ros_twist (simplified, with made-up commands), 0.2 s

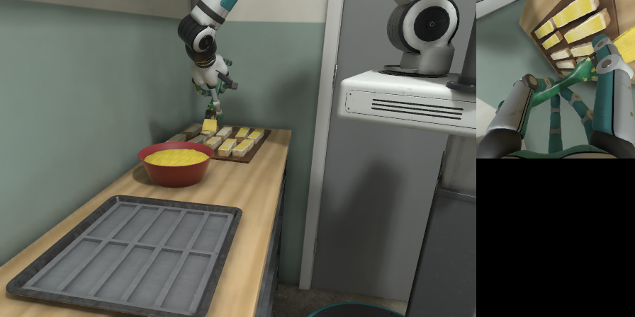R 591 32 1041, 29 -71 -64, 93 38 0, 18, tips 0 -17 147, 89 -29 145, 10 13 147, -11 14 147, -96 -31 142. Base. Camera -24 902 1205, 49 -80 -34, -85 -52 2

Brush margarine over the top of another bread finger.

twist: {linear: {x: 0.018, y: -0.207, z: -0.073}, angular: {x: -0.01, y: 0.01, z: -0.12}}
gripper: {position: 0.003}
thumb: {thumb_x: 0.000, thumb_y: 0.000, thumb_z: 0.000}
index: {index_x: 0.000, index_y: 0.000, index_z: 0.000}
middle: {middle_x: 0.000, middle_y: 0.000, middle_z: 0.000}
ring: {ring_x: 0.000, ring_y: 0.000, ring_z: 0.000}
little: {little_x: 0.000, little_y: 0.000, little_z: 0.000}
cmd_vel: {linear: {x: 0.000, y: 0.000}, angular: {z: 0.00}}
